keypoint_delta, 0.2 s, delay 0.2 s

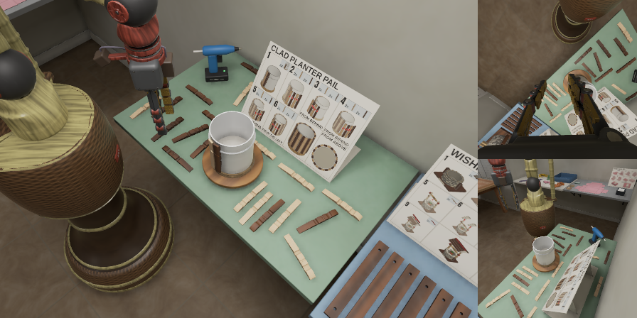R -171 584 500, -1 100 -2, -7 2 100, 50. Base. Camera 1001, 0 83 55, 100 0 0

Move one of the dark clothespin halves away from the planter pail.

R538472596498502552505500454
